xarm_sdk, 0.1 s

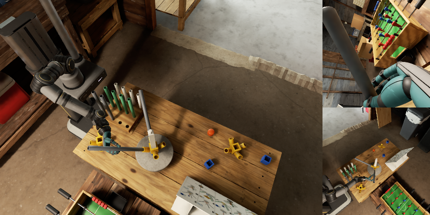R 642 -256 957, 97 0 25, 15 -82 -55, 14, tips 10 22 107, 19 49 105, 2 49 105. Base. Camera 1018 -410 1918, -28 42 -87, 86 51 -3
arm.set_servo_cartesian([642.4, -255.8, 957.3, -65.2, -52.9, -110.0])
arm.set_gripper_position(153)
arm.move_thumb(10.1, 22.0, 106.8)
arm.move_index(19.2, 49.0, 104.8)
arm.move_middle(1.7, 49.2, 104.7)
base.move(0.0, 0.0, 0.0)

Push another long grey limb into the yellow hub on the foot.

arm.set_servo_cartesian([644.0, -254.5, 955.8, -65.2, -52.9, -110.0])
arm.set_gripper_position(0)
arm.move_thumb(13.1, 48.3, 99.4)
arm.move_index(17.4, 37.5, 100.1)
arm.move_middle(4.0, 37.4, 99.3)
base.move(0.0, -0.2, 0.0)
